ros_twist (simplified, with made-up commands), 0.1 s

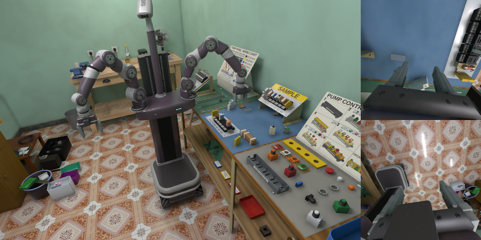R 240 -496 141, 0 0 -100, 0 -100 0, 94. L 243 501 99, 1 -2 -100, -7 -100 2, 63. Base. Camera 1386 -256 776, -83 22 -51, 31 94 -10

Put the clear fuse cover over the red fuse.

right_twist: {linear: {x: 0.000, y: 0.000, z: 0.000}, angular: {x: 0.00, y: 0.00, z: 0.00}}
right_gripper: {position: 0.094}
left_twist: {linear: {x: -0.010, y: 0.194, z: -0.072}, angular: {x: 0.02, y: 0.01, z: -0.03}}
left_gripper: {position: 0.063}
cmd_vel: {linear: {x: 0.000, y: 0.000}, angular: {z: 0.00}}
